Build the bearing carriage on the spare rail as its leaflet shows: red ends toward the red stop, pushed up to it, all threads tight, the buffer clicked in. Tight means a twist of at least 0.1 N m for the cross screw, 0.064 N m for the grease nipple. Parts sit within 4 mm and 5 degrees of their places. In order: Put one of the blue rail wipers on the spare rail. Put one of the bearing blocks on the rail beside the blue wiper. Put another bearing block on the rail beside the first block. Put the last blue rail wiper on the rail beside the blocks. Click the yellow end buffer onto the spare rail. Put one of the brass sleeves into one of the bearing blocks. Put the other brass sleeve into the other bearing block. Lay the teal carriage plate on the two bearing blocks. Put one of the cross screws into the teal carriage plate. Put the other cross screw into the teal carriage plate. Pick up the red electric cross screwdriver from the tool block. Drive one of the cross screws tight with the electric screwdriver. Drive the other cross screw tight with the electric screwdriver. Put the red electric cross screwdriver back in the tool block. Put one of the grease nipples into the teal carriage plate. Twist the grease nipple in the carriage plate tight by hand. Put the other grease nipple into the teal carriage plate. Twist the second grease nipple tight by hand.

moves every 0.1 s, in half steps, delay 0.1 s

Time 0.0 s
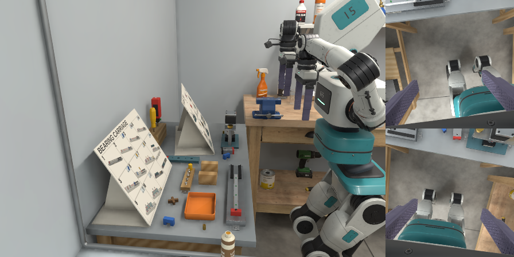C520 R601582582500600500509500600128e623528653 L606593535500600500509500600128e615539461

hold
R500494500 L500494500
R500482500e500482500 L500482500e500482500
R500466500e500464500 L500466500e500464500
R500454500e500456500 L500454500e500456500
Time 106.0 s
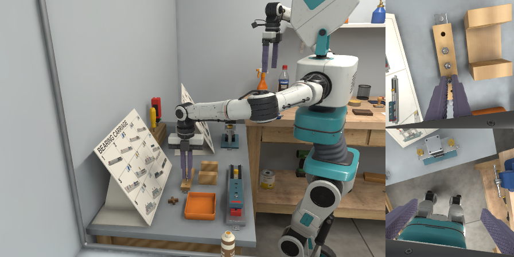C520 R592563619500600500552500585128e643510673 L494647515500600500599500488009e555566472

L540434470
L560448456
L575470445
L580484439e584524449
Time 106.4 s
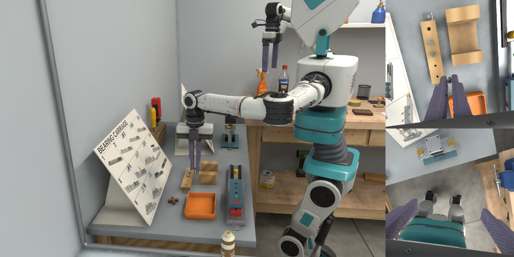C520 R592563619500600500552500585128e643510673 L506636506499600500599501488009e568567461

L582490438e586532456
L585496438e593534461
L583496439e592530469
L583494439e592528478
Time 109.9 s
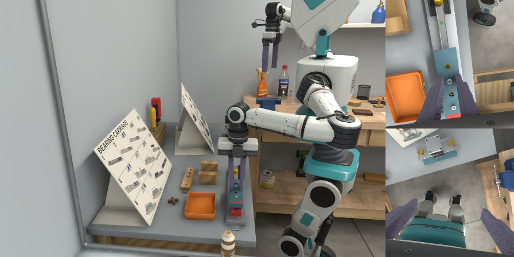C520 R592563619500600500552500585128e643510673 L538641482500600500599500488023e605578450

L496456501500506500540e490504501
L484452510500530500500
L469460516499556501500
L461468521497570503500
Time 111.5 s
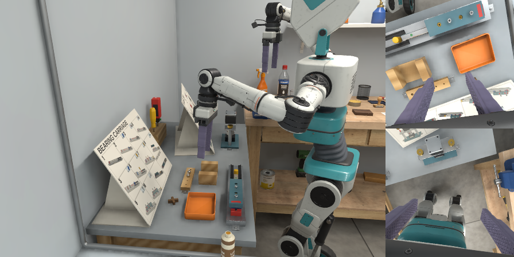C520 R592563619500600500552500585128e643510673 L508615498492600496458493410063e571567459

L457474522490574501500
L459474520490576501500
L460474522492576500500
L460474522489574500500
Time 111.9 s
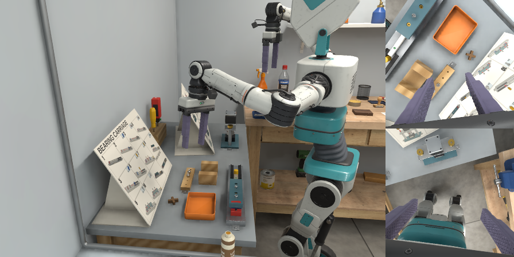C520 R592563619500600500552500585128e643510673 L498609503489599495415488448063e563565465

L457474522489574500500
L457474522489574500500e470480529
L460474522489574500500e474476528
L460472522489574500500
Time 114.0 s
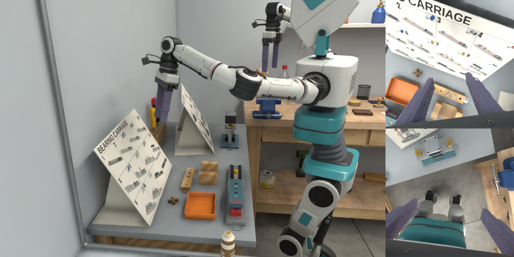C520 R593563622500600500556500583128e646510674 L468591526480598493463500593063e537553495

R500500503 L499500504500502500500 B521499443
B524499435
R501500501 L500500503 B525498431
B525498429
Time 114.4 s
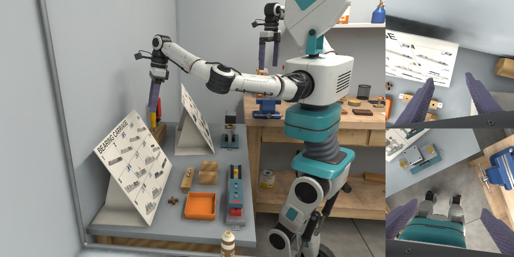C520 R595563636500600500568500574128e655510679 L456591560480598496479500598063e522553516

B525498430
B524499434
B521499441
B517499450
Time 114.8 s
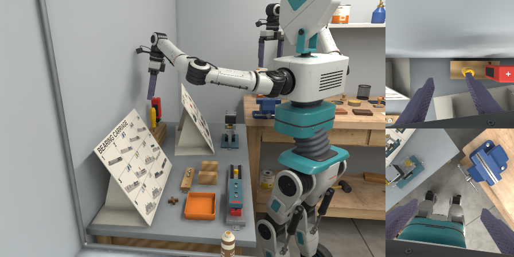C520 R602563655500600500583500555128e672510683 L449591615479598501503500600063e502553560

B513499462
L501498496 B509500476
L499500496 B504500490
R497500497 L497500494
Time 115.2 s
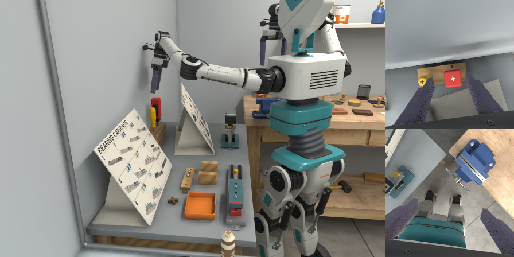C520 R607563663500600500588500547128e678510683 L451591638479598502513500599063e498553575

hold
hold
hold
L499512501
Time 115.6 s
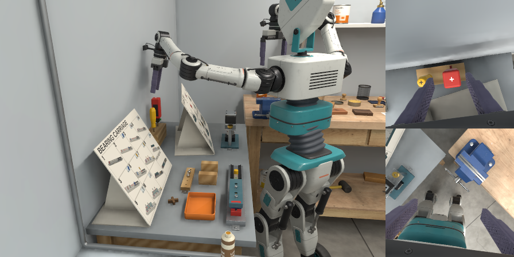C520 R606563663500600500588500547128e677510683 L450591637479598503513500599063e498553574

L497522500500498500500
L497516500
hold
L501500501
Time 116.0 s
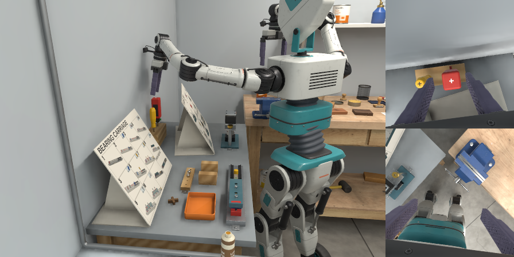C520 R606563663500600500588500547128e677510683 L450594638479598503512500599063e498554574

hold
L500504500
L500522503
L501544504499502499500
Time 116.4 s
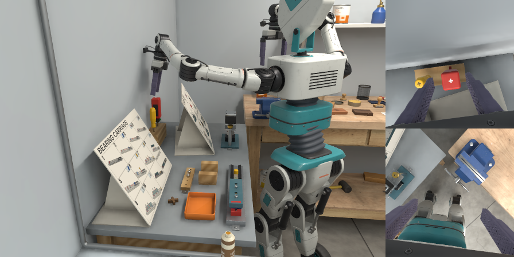C520 R606563663500600500588500547128e677510683 L450595638479598503512500599063e497555573

L501564501
L500580500
L500586500
L500584500
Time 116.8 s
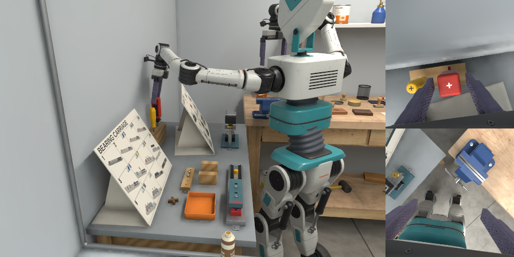C520 R606563663500600500588500547128e677510683 L450611638480598502513501599063e497560571

L500570500
L500552500
L500528500
hold
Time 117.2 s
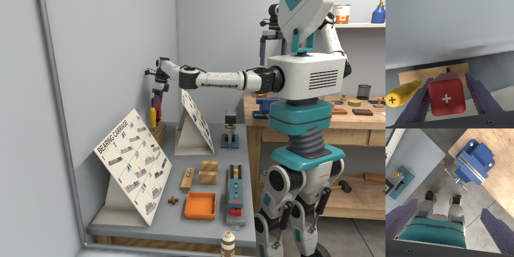C520 R606563663500600500588500547128e677510683 L450625638480598502513501599063e497564569

L500500500
L500500500500500500460
L500500500500500500460
L500500500500500500460
hold
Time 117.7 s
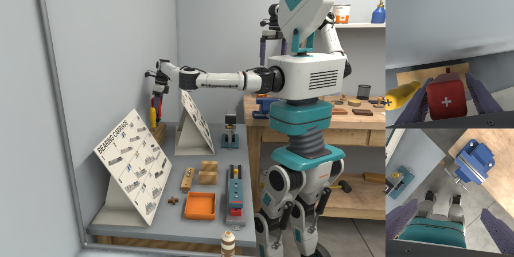C520 R606563663500600500588500547128e677510683 L450625638480598502513500599051e497564569

L500498500500500500460
L501498501500500500490
L501498501500500500490
L501498501500500500490
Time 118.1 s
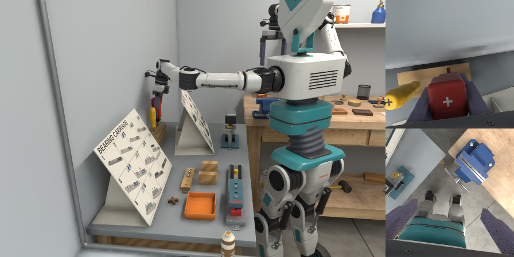C520 R606563663500600500588500547128e677510683 L450625638480598502513501599042e497564569

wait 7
L500496500
hold
hold
L500476500
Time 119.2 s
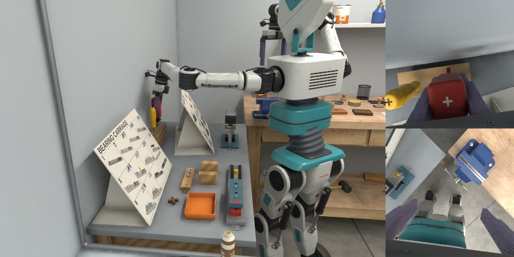C520 R606563663500600500588500547128e677510683 L450625638480598501513501599042e497564570

L500454500
L503438500
L503432500
L501426499
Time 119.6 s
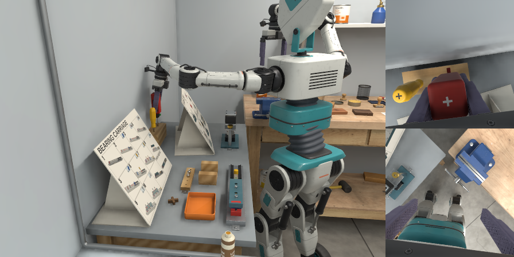C520 R606563663500600500588500547128e677510683 L450615638480598502513501599042e497561571

L506426497
L524438482501496501500e503480483
L545454463501490501500
L559478440500488500500
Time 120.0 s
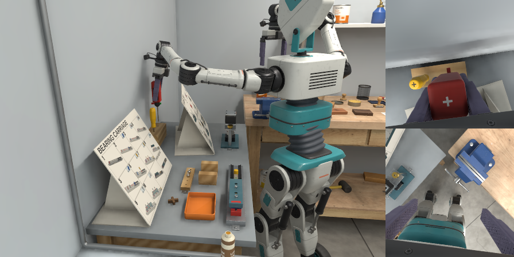C520 R606563663500600500588500547128e677510683 L454600635479598502510500599042e497557567

L565498426499488499500
L557506415499490499500
L545506412500492497500
L531506426
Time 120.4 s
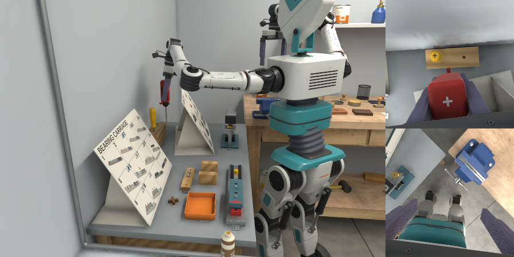C520 R606563663500600500588500547128e677510683 L466599619478598501503500600042e501563549

L518504447497498497500
L509502472
L503500492
hold
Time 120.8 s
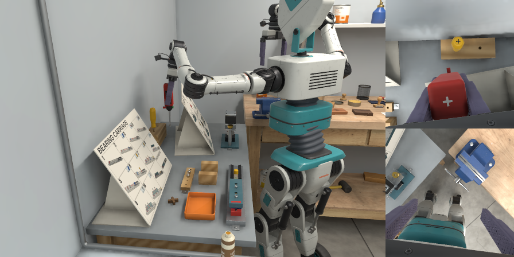C520 R606563663500600500588500547128e677510683 L470600609479598500501501600042e503565543

hold
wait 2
L499500499
hold
hold
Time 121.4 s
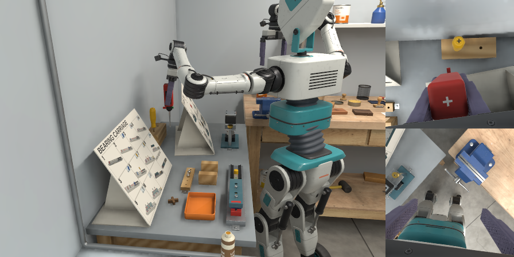C520 R606563663500600500588500547128e677510683 L469601609480598499501501600042e503565543

hold
B500500504
B500500514
B500500528
L500498497 B500500541
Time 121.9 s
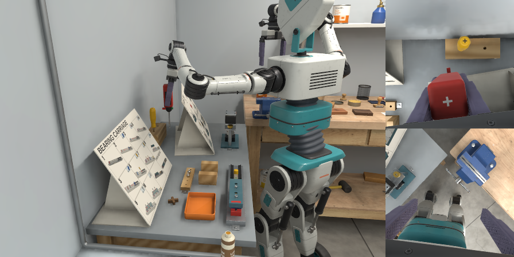C520 R603563662500600500586500551128e673510685 L469601602480598498497501600042e505565538

R499500499 B500500553
L500498497 B500500562
B500500568
L501498499 B500500571
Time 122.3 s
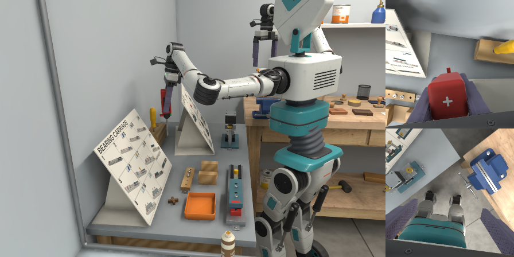C520 R591563655500600500576500566128e655510691 L470601571480598495478501598042e517565515

B500500571
B500500567
B500500561
B500500552
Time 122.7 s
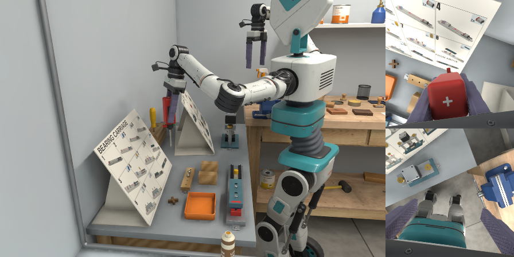C520 R578563644500600500560500580128e634510693 L478601537482598491459500591042e536565492

B500500540
B500500526
R501500501 L500498503 B500500511
L499498504
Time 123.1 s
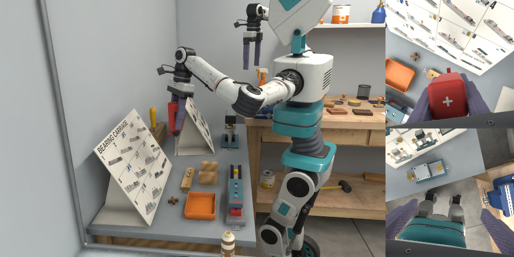C520 R574563639500600500553500585128e625510693 L483601524482598490451500587042e545565484

hold
hold
hold
L517498486
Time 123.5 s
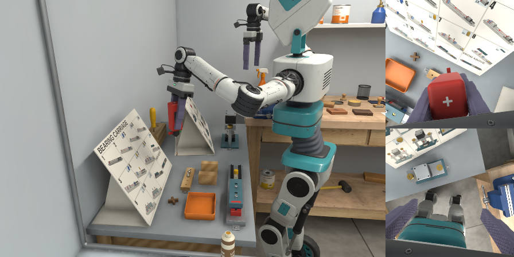C520 R574563640500600500553500585128e626510693 L482601525483598489451501587042e544565485

L539500471
L562500452
L577502439500498500500
L583504434
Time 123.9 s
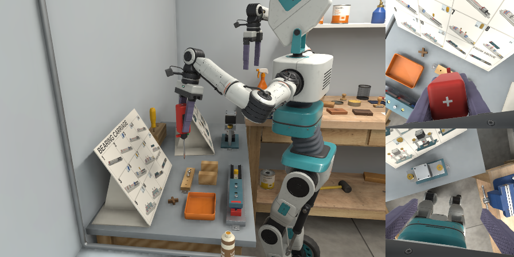C520 R574563640500600500553500585128e626510693 L495602515482598489450500587042e557570477

L585504432e600518462
L586502434501498499500e611500468
L586502434e625486474
L585502432e630476485
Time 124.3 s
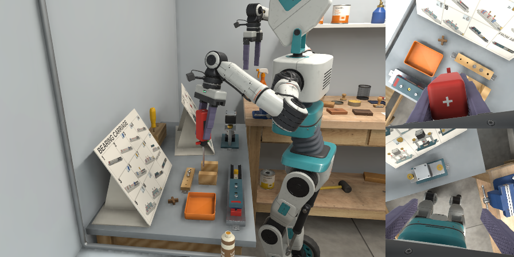C520 R574563640500600500553500585128e626510693 L513603500482598490450499586042e582571470

L585502432e634468498
L583502434e633466514
L579504438500498500500e618484522
L560510453e580508520
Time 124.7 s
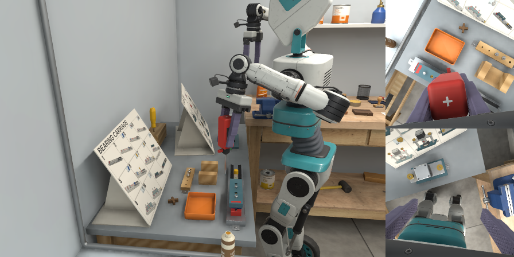C520 R574563640500600500553500585128e626510693 L532604485482598490449500586042e611566472

L536516471
L516512488
hold
hold
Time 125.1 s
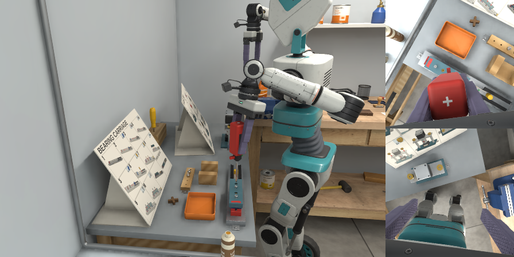C520 R574563640500600500553500585128e626510693 L536606481482598490449500586042e617568474

L500498500
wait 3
L499498501
hold
hold
